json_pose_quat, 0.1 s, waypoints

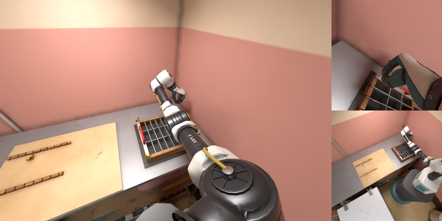R 483 -624 147, -4 2 -100, -40 -92 0, 8, tips 15 34 124, 24 55 126, 6 59 126, -10 43 56, -22 42 51. Base. Head -45 38. Camera 68 -67 630, 53 -56 -64, -71 -70 2
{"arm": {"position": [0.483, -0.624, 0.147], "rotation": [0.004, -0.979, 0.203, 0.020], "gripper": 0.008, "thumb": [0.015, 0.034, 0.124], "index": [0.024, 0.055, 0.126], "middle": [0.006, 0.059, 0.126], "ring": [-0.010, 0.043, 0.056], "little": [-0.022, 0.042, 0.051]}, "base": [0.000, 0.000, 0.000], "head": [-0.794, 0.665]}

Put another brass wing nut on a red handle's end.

{"arm": {"position": [0.478, -0.630, 0.120], "rotation": [0.005, -0.980, 0.198, 0.021], "gripper": 0.000, "thumb": [0.015, 0.045, 0.121], "index": [0.023, 0.052, 0.124], "middle": [0.006, 0.051, 0.123]}, "head": [-0.787, 0.668]}
